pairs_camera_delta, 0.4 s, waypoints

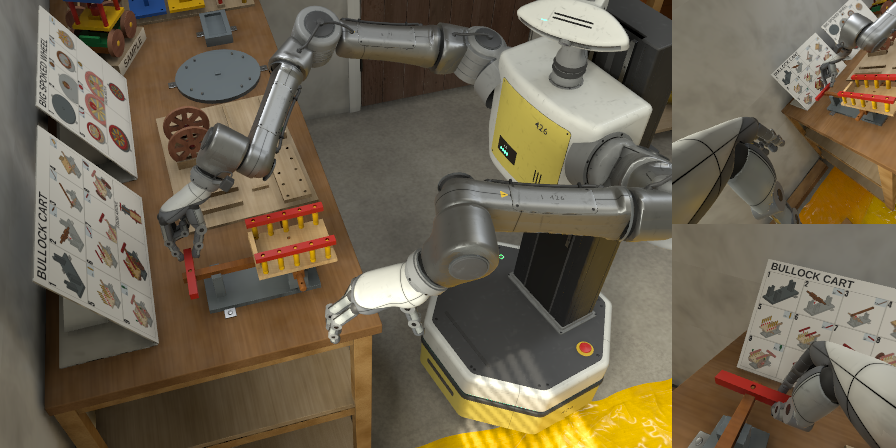R -301 58 1411, 10 89 44, -98 17 -14, 5, tips 16 36 134, 17 65 136, 7 49 67, -11 47 60. L 63 149 1048, 3 67 74, 100 2 -6, 104, tips 9 10 133, 25 -112 135, 7 -113 135, -11 -113 131. Base. Camera 1174, -3 -67 -74

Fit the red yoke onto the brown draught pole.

R: position x=+0 y=+0 z=+0 grip=+4 thumb thumb_x=+0 thumb_y=-4 thumb_z=+0 index index_x=+0 index_y=+4 index_z=+0 middle middle_x=+0 middle_y=+0 middle_z=+0 ring ring_x=+0 ring_y=+0 ring_z=-1 | L: position x=+0 y=+0 z=+0 | base forward=+0 left=+0 turn_left=+0.0
